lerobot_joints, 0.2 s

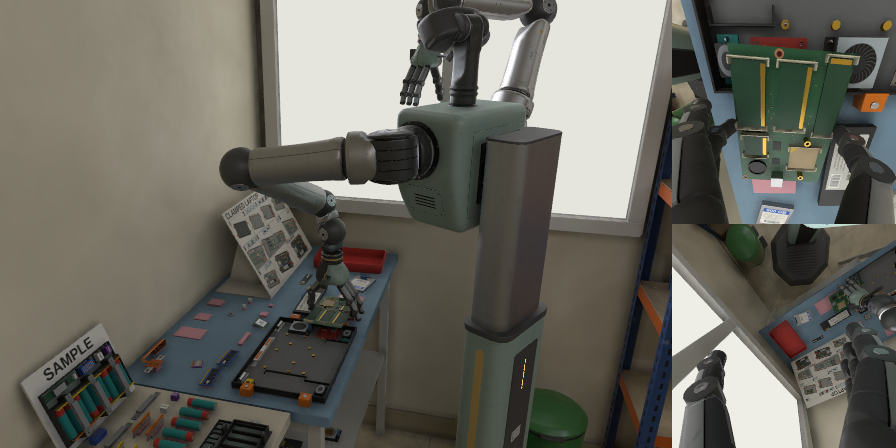R joints 0 147 60 121 -84 73 70, 292 -180 604, 0 0 -100, 0 100 0, 126, tips 0 -75 145, 23 74 147, 0 74 147, -23 74 147. L joints 84 35 -124 127 -61 -25 22, 322 166 45, 0 0 -100, 90 44 0, 103, tips 0 63 145, 23 -83 143, 0 -58 147, -23 -78 145. Torso joints 816. Base. Camera -660 1139 790, 66 -67 -34, -71 -71 0
{"right_j1.pos": -0.4, "right_j2.pos": 146.6, "right_j3.pos": 59.7, "right_j4.pos": 120.9, "right_j5.pos": -84.3, "right_j6.pos": 73.5, "right_j7.pos": 69.6, "right_grip.pos": 100, "right_thumb_x.pos": 0.0, "right_thumb_y.pos": -75.3, "right_thumb_z.pos": 145.1, "right_index_x.pos": 23.0, "right_index_y.pos": 73.7, "right_index_z.pos": 146.7, "right_middle_x.pos": 0.0, "right_middle_y.pos": 73.6, "right_middle_z.pos": 146.7, "right_ring_x.pos": -23.0, "right_ring_y.pos": 73.6, "right_ring_z.pos": 146.7, "left_j1.pos": 84.3, "left_j2.pos": 35.5, "left_j3.pos": -123.9, "left_j4.pos": 126.7, "left_j5.pos": -61.2, "left_j6.pos": -25.0, "left_j7.pos": 21.9, "left_grip.pos": 82, "left_thumb_x.pos": 0.0, "left_thumb_y.pos": 63.2, "left_thumb_z.pos": 145.2, "left_index_x.pos": 23.0, "left_index_y.pos": -82.6, "left_index_z.pos": 143.5, "left_middle_x.pos": 0.0, "left_middle_y.pos": -57.6, "left_middle_z.pos": 147.0, "left_ring_x.pos": -23.0, "left_ring_y.pos": -77.7, "left_ring_z.pos": 145.3, "t1.pos": 816.2, "forward.pos": 0.0, "left.pos": 0.0, "turn_left.pos": 0.0}

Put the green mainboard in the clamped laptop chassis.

{"right_j1.pos": -0.5, "right_j2.pos": 146.5, "right_j3.pos": 59.9, "right_j4.pos": 121.2, "right_j5.pos": -84.1, "right_j6.pos": 73.3, "right_j7.pos": 70.1, "right_grip.pos": 100, "right_thumb_x.pos": 0.0, "right_thumb_y.pos": -75.3, "right_thumb_z.pos": 145.1, "right_index_x.pos": 23.0, "right_index_y.pos": 73.6, "right_index_z.pos": 146.8, "right_middle_x.pos": 0.0, "right_middle_y.pos": 73.6, "right_middle_z.pos": 146.8, "right_ring_x.pos": -23.0, "right_ring_y.pos": 73.6, "right_ring_z.pos": 146.8, "left_j1.pos": 82.8, "left_j2.pos": 46.2, "left_j3.pos": -124.3, "left_j4.pos": 129.8, "left_j5.pos": -60.9, "left_j6.pos": -28.5, "left_j7.pos": 14.6, "left_grip.pos": 70, "left_thumb_x.pos": 0.0, "left_thumb_y.pos": 40.0, "left_thumb_z.pos": 146.5, "left_index_x.pos": 23.0, "left_index_y.pos": -82.2, "left_index_z.pos": 143.7, "left_middle_x.pos": 0.0, "left_middle_y.pos": -23.9, "left_middle_z.pos": 145.9, "left_ring_x.pos": -23.0, "left_ring_y.pos": -77.6, "left_ring_z.pos": 145.4, "t1.pos": 817.6, "forward.pos": 0.0, "left.pos": 0.0, "turn_left.pos": 0.0}
